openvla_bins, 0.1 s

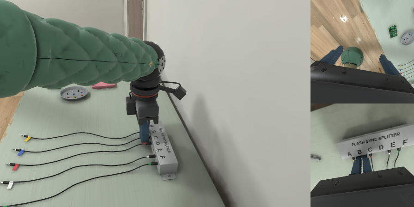R -29 85 685, -4 86 51, 20 50 -84, 6. L -555 -295 878, -4 86 50, 84 30 -46, 110. Camera 1242, 4 -86 -50

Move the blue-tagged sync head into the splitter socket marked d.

126 128 128 128 128 128 0 128 128 128 128 128 128 255
